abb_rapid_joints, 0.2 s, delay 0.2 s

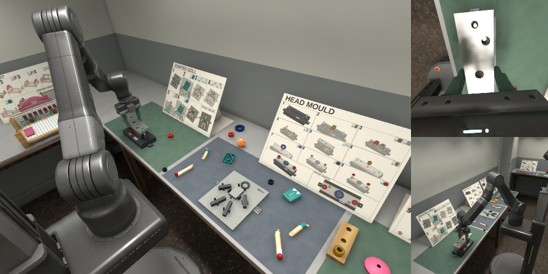R joints -62 51 79 -1 49 -27, 379 451 99, 1 0 -100, 100 -1 1, 56. Torso joints 484. Base. Camera 35 -532 687, 50 62 -60, 72 -69 -11
MoveAbsJ [-61.7,51.0,79.3,-0.6,49.5,-27.4], vmax, fine, tool0;
g_MoveTo 55.9;
Set_torso [484.2];
Set_base [0.0,0.0,0.0];

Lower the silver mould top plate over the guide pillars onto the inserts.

MoveAbsJ [-61.6,51.7,79.5,-0.6,48.4,-27.4], vmax, fine, tool0;
g_MoveTo 45.9;
